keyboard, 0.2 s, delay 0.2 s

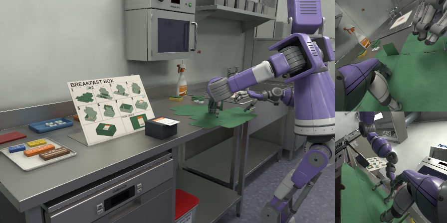R 458 372 1579, -71 69 11, -70 -69 -20, 78, tips 15 0 124, 21 93 126, 4 93 125, -12 94 122. L 302 427 1583, 0 100 1, 6 1 -100, 78, tips 15 0 124, 21 -93 125, 4 -94 125, -12 -94 122. Base. Camera 1344, 0 26 97, 100 -1 0

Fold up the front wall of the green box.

R> d13 f16 s25 i1 e3 j1 x1 L> x1
